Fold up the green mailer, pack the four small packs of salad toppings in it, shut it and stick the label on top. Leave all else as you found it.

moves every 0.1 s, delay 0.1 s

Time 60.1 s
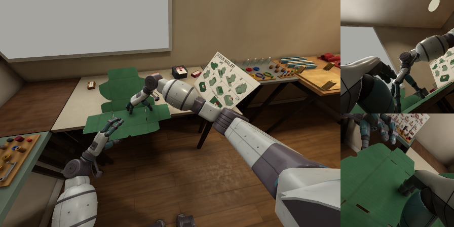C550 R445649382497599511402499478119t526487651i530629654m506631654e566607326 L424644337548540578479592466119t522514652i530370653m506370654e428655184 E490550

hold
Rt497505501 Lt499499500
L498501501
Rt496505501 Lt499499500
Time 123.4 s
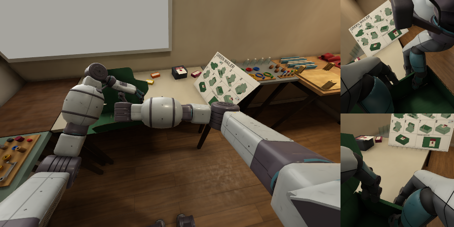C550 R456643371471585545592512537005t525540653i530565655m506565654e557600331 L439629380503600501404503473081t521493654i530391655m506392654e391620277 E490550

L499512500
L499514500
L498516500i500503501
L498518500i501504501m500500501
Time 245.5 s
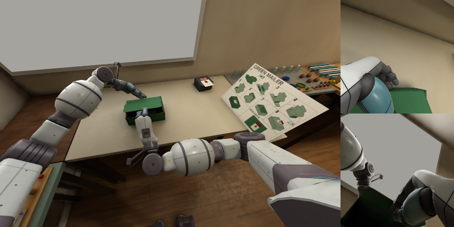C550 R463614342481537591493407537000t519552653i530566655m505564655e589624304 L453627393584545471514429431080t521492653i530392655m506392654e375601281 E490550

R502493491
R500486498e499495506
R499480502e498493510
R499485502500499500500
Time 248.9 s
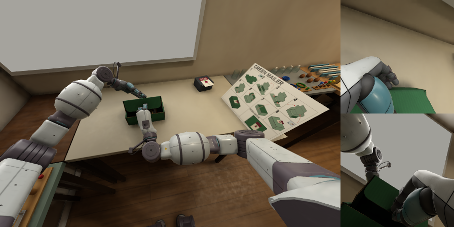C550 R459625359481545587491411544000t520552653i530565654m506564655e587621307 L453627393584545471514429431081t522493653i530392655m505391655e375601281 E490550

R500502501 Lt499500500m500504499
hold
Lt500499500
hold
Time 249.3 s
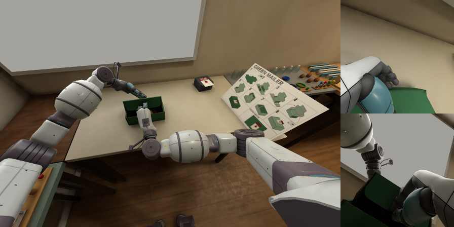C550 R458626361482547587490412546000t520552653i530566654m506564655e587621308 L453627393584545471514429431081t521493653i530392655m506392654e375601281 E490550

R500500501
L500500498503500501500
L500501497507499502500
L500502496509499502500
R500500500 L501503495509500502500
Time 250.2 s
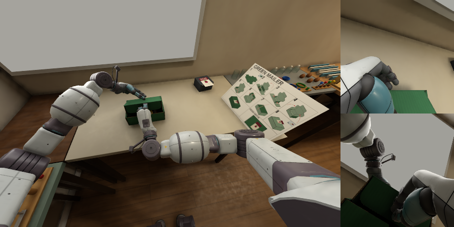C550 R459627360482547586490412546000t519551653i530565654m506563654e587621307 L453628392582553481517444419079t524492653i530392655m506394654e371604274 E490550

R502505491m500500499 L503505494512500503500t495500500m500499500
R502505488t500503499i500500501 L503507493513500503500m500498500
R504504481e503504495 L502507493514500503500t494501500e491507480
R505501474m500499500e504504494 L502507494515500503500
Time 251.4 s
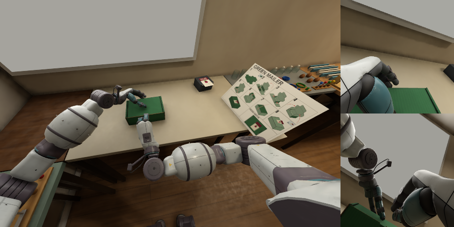C550 R463623339482547586490412546000t519552653i530566655m505564654e590626301 L454632388576564509521489403081t522493653i530392655m506392655e365611256 E490550

Ri500498500
Rt501503500
L502504499
Ri500499499
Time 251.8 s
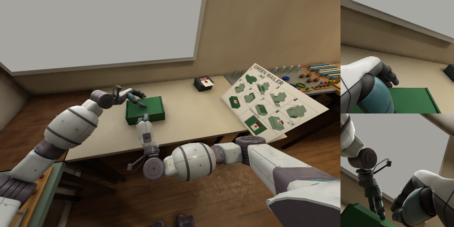C550 R463623339482547587490412546000t519552653i530566655m505564654e590626301 L454632388577564509521488403081t522493653i530392655m506392655e365611256 E490550

R500499500t501501499m501500500 Lt495500500
hold
Rt500502500i500498500m500499500
Rt500504499i500497499
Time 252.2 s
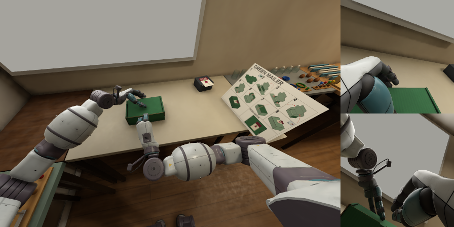C550 R463622339482547587490412546000t520551653i530566654m506564654e590626301 L454632388577564508520488403080t522493653i530392655m506392655e365611256 E490550

Rt500503499i500498499
Rt501502500i499499500
Rt501502500i499498500 Lt494500500
hold
R507499505t501501499i500499499m500500499 L501501501t497498500i500501500m500503500
R527498520498499500500t500497500i500503500m500505500e532482503 L498490503t499495500i500504500m500506500
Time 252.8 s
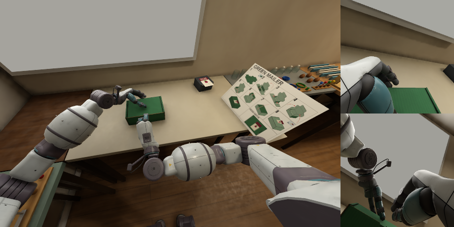C550 R463622339482547587490412546000t520552654i530566655m506564655e590626301 L454632388577564508520488403080t522492654i530392655m506392655e365611256 E490550

R546497535497499500500t500491500i500512501m500509500e553468503 L493477504503502502500t499491500i500507500m500509500
R555496541497499499500t500488500i500513501m500513500e562459500 L485466503506511506500t501490500i500510500m500510500
R556498539497498499500t501490500i500508499e560458495 L481468499509520510500t501491500i500511500m500511500
R555497539e557457492 L480477496511527513500t500491500i500511500m500511500
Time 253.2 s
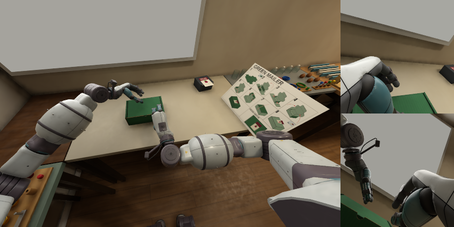C550 R482621353481550584489413549014t520542654i530577656m506575654e608615302 L449622389573568505511495401061t521483654i530401655m506403655e361607257 E490550

R554498539497499499500e552457489 L483489495511530515500t500491500i500510500m500511500
R554496541497499499500e548457487 L485492496512531515500t500490500m500506500
R555497541497499499500e544458484 L488495495512531515500t500491500i500507500m500505500
R555498540497499500500e540460483 L489497494512531515500t500497499i500506499m500503499
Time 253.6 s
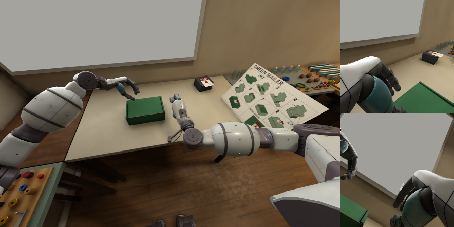C550 R505620370480553582487415552019t520539654i530578654m506578654e631596297 L442617386556583490468510406038t522472654i530413655m506415655e358597263 E490550

R554496539497499500500e535460482 L489494494512531515500i500502500m500501500
R554498539497499499500e530464481 L489497493511531515500t500499500
R554496540498499499500e526467482 L489496494511531515500t500498500i501500500
R555497540497498499500e522470483 L489498493511531516500i500501500
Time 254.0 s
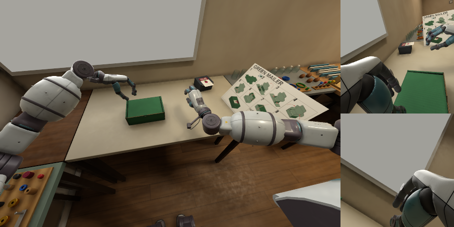C550 R528619387479557580485418555019t520539654i530578654m506578654e646580290 L436616384531594487429514431032t522469653i530416655m506416655e359592270 E490550

R555498539497498499500e519474484 L489498493512531516500
R555496539497499500500e515477486 L489496493512531516500
R554497539497499500500e511481489 L491499492510527514500
R554495540497499499500 L495499496505516508500
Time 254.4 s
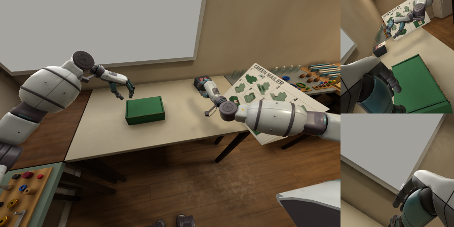C550 R551618404477560576483420558019t521539654i530578654m506578654e654568283 L430615381505600498404504471031t522468653i530417655m506416655e361586276 E490550

R554498539497499499500 L498500499
R554498540497499499500
R547498535e502494499
R527498520499500500500
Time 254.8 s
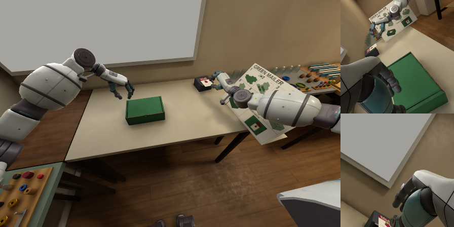C550 R574617421477564573481423561019t520539654i530578654m506578654e657564280 L429615380500600500402500480031t522468653i530417655m506416655e361584278 E490550

R508499505
hold
R499500499
hold
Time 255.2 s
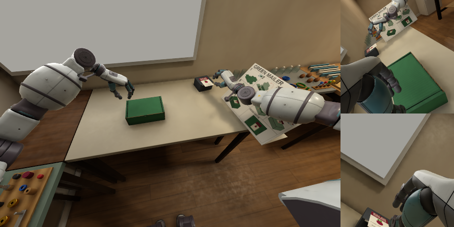C550 R578617424477564573481423561019t521539654i530578654m506578654e657562280 L429615380500600500402500480031t522468653i530417655m506416655e361584278 E490550

L500501500
R500501500 L501500500
R499501500
hold
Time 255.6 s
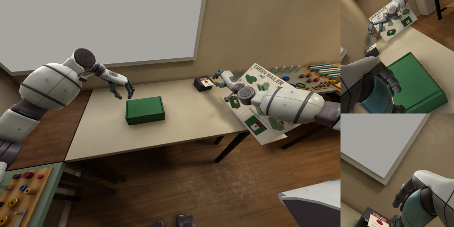C550 R578617424477564573481423561019t521539654i530578654m506578654e657562280 L429615380500600500402500480031t522468653i530417655m506416655e361584278 E490550

hold
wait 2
Re500495502
Re500491504
Re500489505
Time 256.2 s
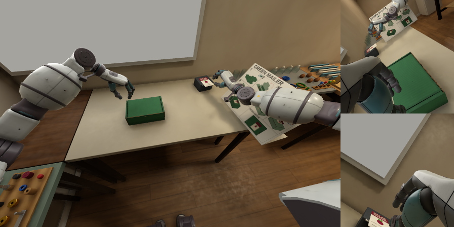C550 R578617424477564573481423561019t521539654i530578654m506578654e657562281 L429615380500600500402500480031t522468653i530417655m506416655e361584278 E490550

Re500490504
Re499490505
R501500500e499490505
Re499490505
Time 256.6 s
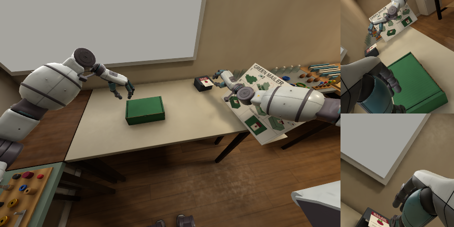C550 R578617424477564573481423561019t521539654i530578654m506578654e657558283 L429615380500600500402500480031t522468653i530417655m506416655e361584278 E490550

Re499490505
Re499490505
Re498490506
Re499490504
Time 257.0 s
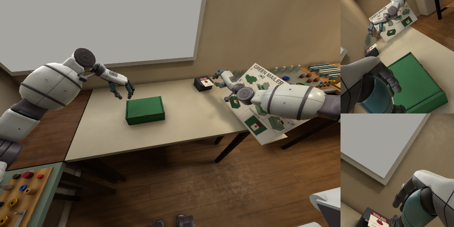C550 R578617424477564573481423561019t520539654i530578654m506578654e656553285 L429615380500600500402500480031t522468653i530417655m506416655e361584278 E490550

Re498490505
Re497490507
Re497490507
Re497489507
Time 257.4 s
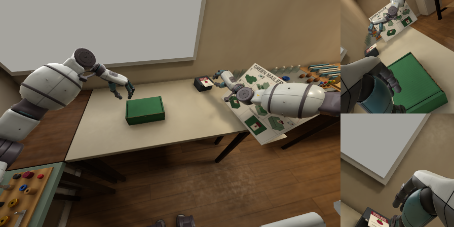C550 R578617424477564573481423561019t520539654i530578654m506578654e656549287 L429615380500600500402500480031t522468653i530417655m506416655e361584278 E490550

Re498489505
R500500500e497490506
hold
hold
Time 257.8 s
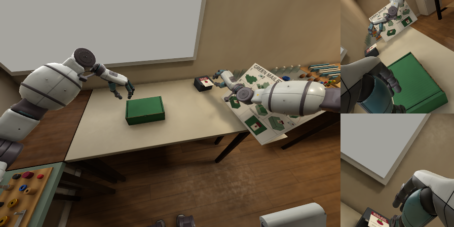C550 R578617424477564573481423561019t521539654i530578654m506578654e655545289 L429615380500600500402500480031t522468653i530417655m506416655e361584278 E490550

hold
hold
R499516502503500501500
R497533504507499502500
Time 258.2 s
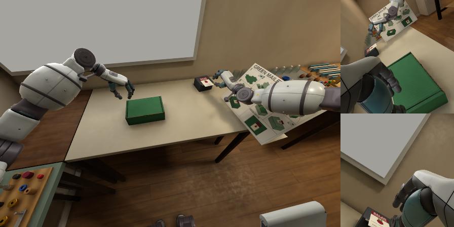C550 R578617424477564574481423561019t520539654i530578654m506578654e654544290 L429615380500600500402500480031t522468653i530417655m506416655e361584278 E490550

R495542506508498502500
R495536509507499502500
R495522512
R494510514502500501500
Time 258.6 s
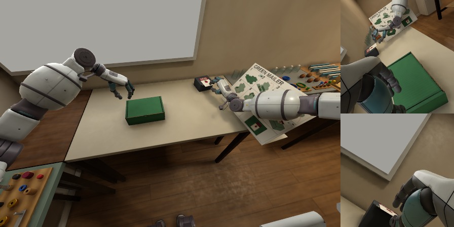C550 R576632427473555579482417552019t520539654i530578654m506578654e648553297 L429615380500600500402500480031t522468653i530417655m506416655e361584278 E490550

R494502516
R495502514
R497500510
R499500504
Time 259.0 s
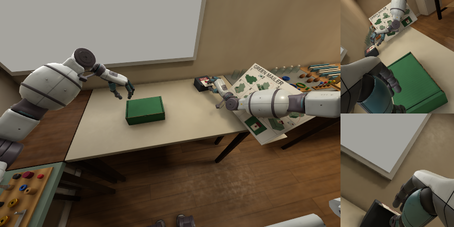C550 R574634434473554580483416551019t520538654i530578654m506578654e643557303 L429615380500600500402500480031t522468653i530417655m506416655e361584278 E490550

hold
hold
hold
hold
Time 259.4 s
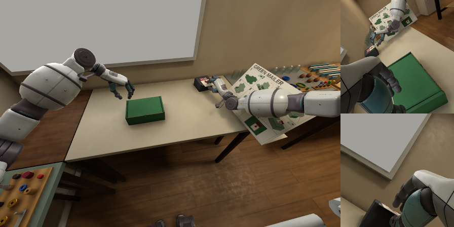C550 R574633434473554580483416552019t520538654i530578654m506578654e643557304 L429615380500600500402500480031t522468653i530417655m506416655e361584278 E490550

hold
R500500499
hold
hold
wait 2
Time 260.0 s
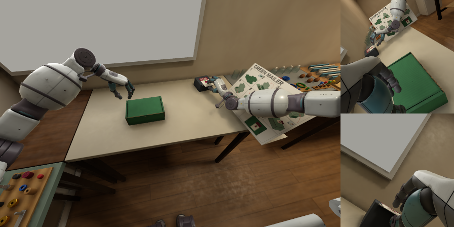C550 R574633434473554580483416552019t520538654i530578654m506578654e643557304 L429615380500600500402500480031t522468653i530417655m506416655e361584278 E490550

R499500503t501506499i500498500m500497500
R498500505t501507499i500496500m500496500
R498500504t501506500m500496500
R500500502t500503500i500496500m500495500
Rt500503500i500496500m500495500
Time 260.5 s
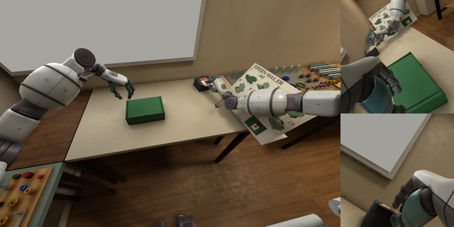C550 R573633435473554579483416552010t521545653i530575654m506574654e642557304 L429615380500600500402500480031t522468653i530417655m506416655e361584278 E490550

Rt500504500i500496500m500495500
Ri500496500m500495500
Rt500504500i500496500m501500500
Rt500499500i500496500
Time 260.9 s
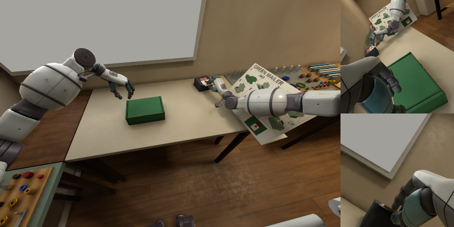C550 R573633435473554580483416552002t522548653i530570654m506569655e642557305 L429615380500600500402500480031t522468653i530417655m506416655e361584278 E490550

Rt500501499i500500499m500498499
Rt500508497i500496498m500495498
R500499501t501515495i500493497m500494498
R499491502t502518494i499489497m500493498
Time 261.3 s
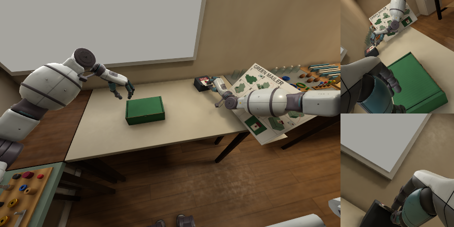C550 R573633435473554580483416551000t522548653i530569654m506569654e642557305 L429615380500600500402500480031t522468653i530417655m506416655e361584278 E490550

R498482505i499490496m500493497
R497476506t502514495i500490496
R497474506
R498473506
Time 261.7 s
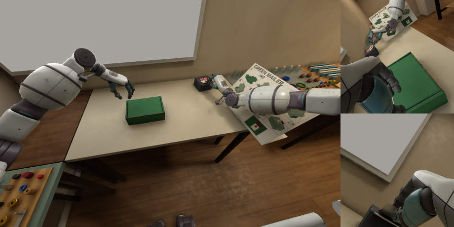C550 R573627437473554580483416552000t521552652i530567654m506568654e643555303 L429615380500600500402500480031t522468653i530417655m506416655e361584278 E490550

R499473505e505488496
R500474500t501514495e507487493
R498475494e509488490
R493482488
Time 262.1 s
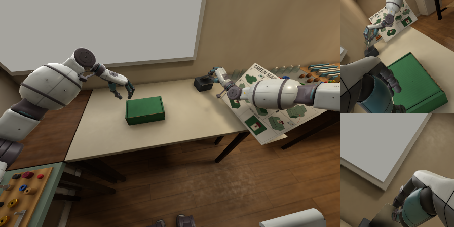C550 R572616439473554580483416552000t522552652i530567654m506568654e646550301 L429615380500600500402500480031t522468653i530417655m506416655e361584278 E490550

R485489484
R479492485
R475495485500501500500
R466496481e496496506
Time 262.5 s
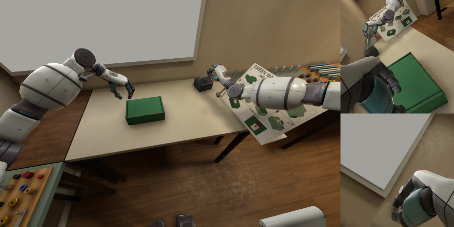C550 R567610433473554580483416552000t522552652i530567654m506568654e648548298 L429615380500600500402500480031t522468653i530417655m506416655e361584278 E490550

R457496476500501500500
R451496474500501500500
R449498473500501500500e487503516
R449498473500502500500e484502519
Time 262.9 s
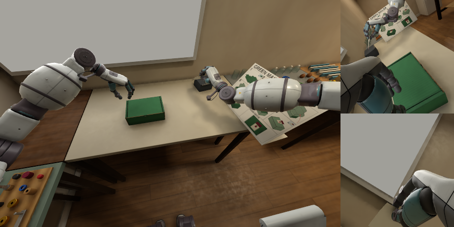C550 R550608423475554580484416552000t522552652i530567654m506568654e646548301 L429615380500600500402500480031t522468653i530417655m506416655e361584278 E490550

R449499474e481503521
R449498474500501500500e478505523
R448500474500501500500e475507525
R448500474500502500500e472509526
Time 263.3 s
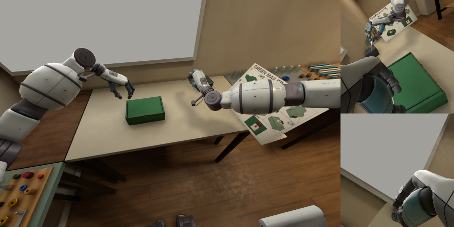C550 R528607412477554581485416552000t522552652i530567654m506568654e638549310 L429615380500600500402500480031t522468653i530417655m506416655e361584278 E490550

R449498474e469509526
R449499474500501500500e466509527
R449500474500501500500e462511527
R448498474500502500500e459512527
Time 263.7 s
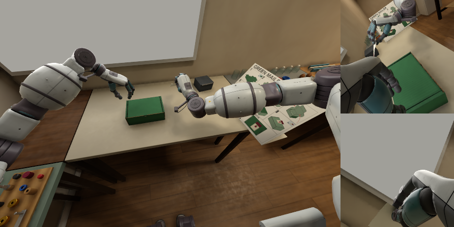C550 R507607401478554581487416553000t522552652i530567654m506568654e625553321 L429615380500600500402500480031t522468653i530417655m506416655e361584278 E490550

R449498474t501513495m501493496e456513526
R449500474500502499500e454515524
R449499474e451516522
R448497474500501500500e448515520
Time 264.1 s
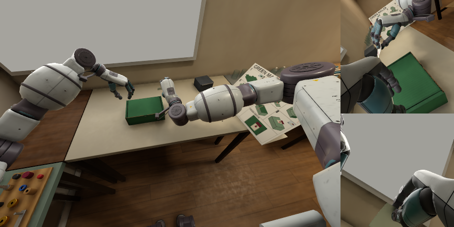C550 R485606389481555582488416553000t522552652i530567654m506567654e607559332 L429615380500600499402500480031t522468653i530417655m506416655e361584278 E490550

R449500473500501500500e446516518
R449499474500502500500e444516516
R452499476e446515512
R469500484500501500500e465510506
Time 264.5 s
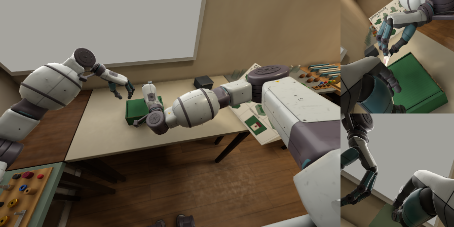C550 R463606378483555582489416553000t522552652i530567654m506567654e585565340 L429615380500600500402500480031t522468653i530417655m506416655e361584278 E490550

hold
R501499500
hold
hold
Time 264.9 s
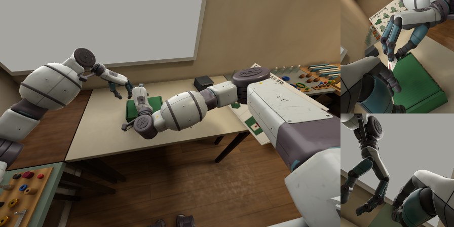C550 R456606374484555582489416554000t522552652i530567654m506567654e576568341 L429615380500600500402500480031t522468653i530417655m506416655e361584278 E490550

hold
hold
R499499501
hold
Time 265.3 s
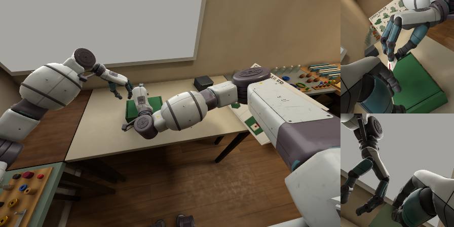C550 R456606374483555582489416554000t522552652i530567654m506567654e576568341 L429615380500600500402500480031t522468653i530417655m506416655e361584278 E490550

hold
hold
hold
R500508498
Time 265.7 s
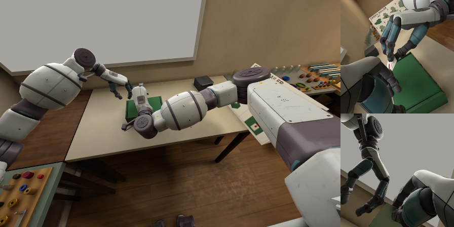C550 R455605374483555582489416554000t522552652i530567654m506567654e576567341 L429615380500600500402500480031t522468653i530417655m506416655e361584278 E490550

R500517497 L501500500
R500522497e495512498 L506502501
R500520498e494510498 L512503504
R500519497500501500500e495510498 L524507507
